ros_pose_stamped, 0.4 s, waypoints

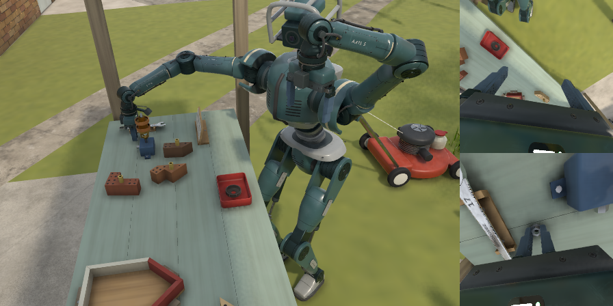R 503 -533 16, 0 -1 -100, 56 83 0, 17. L 355 311 434, 0 0 -100, 0 100 0, 110. Base. Camera 1053 874 919, -50 -65 -57, -77 63 -4
right_pose: {position: {x: 0.5033, y: -0.5328, z: 0.0159}, orientation: {x: 0.293, y: 0.956, z: -0.003, w: 0.003}}
right_gripper: {position: 0.0166}
left_pose: {position: {x: 0.3553, y: 0.3107, z: 0.4341}, orientation: {x: 0.000, y: -1.000, z: 0.000, w: 0.000}}
left_gripper: {position: 0.1100}
base: {forward: 0.0000, left: 0.0000, turn_left: 0.000}

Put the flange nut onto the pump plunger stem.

right_pose: {position: {x: 0.5033, y: -0.5324, z: 0.0480}, orientation: {x: 0.284, y: 0.959, z: -0.001, w: 0.002}}
right_gripper: {position: 0.0124}
base: {forward: -0.0001, left: 0.0003, turn_left: 0.000}
